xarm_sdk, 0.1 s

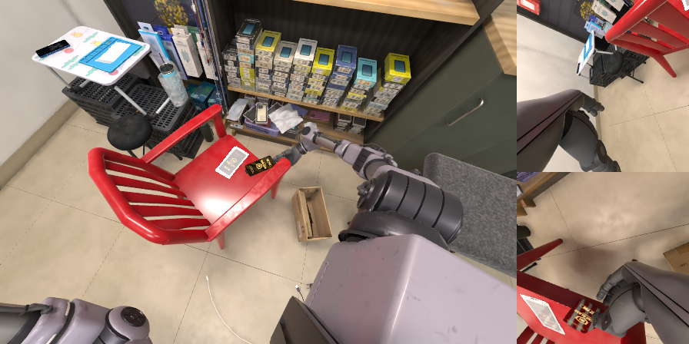R 365 -463 309, 58 81 0, 0 0 -100, 20, tips 15 29 124, 22 65 125, 5 64 125, -11 40 67, -27 37 60. L 660 313 731, 29 44 -85, -75 66 8, 96, tips 15 12 123, 26 -105 124, 5 -106 125, -16 -106 122, -40 -102 103. Base. Head -56 65. Camera 193 -50 1119, 23 -35 -91, -83 -56 0
right.set_servo_cartesian([364.8, -463.2, 309.1, -89.9, 0.2, -35.7])
right.set_gripper_position(177)
right.move_thumb(15.2, 29.3, 124.0)
right.move_index(22.0, 64.6, 125.1)
right.move_middle(5.0, 64.0, 124.9)
right.move_ring(-11.3, 39.9, 66.6)
right.move_little(-27.0, 37.5, 59.9)
left.set_servo_cartesian([660.2, 312.7, 731.3, 174.5, 31.4, -134.3])
left.set_gripper_position(850)
left.move_thumb(15.1, 12.1, 123.1)
left.move_index(25.9, -105.5, 124.4)
left.move_middle(5.0, -106.5, 125.4)
left.move_ring(-16.1, -106.3, 121.7)
left.move_little(-39.7, -102.0, 103.2)
base.move(0.0, 0.0, 0.0)
head.move(-56.2, 65.4)

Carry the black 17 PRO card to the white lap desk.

right.set_servo_cartesian([371.8, -453.7, 308.1, -89.9, 0.2, -35.8])
right.set_gripper_position(153)
right.move_thumb(15.2, 30.2, 123.9)
right.move_index(22.0, 63.6, 125.1)
right.move_middle(5.0, 63.0, 124.9)
right.move_ring(-11.3, 40.2, 66.9)
right.move_little(-27.1, 37.7, 60.0)
left.set_servo_cartesian([660.3, 312.5, 731.3, 174.5, 31.4, -134.3])
left.move_thumb(15.0, 12.0, 123.1)
left.move_middle(5.0, -106.1, 126.0)
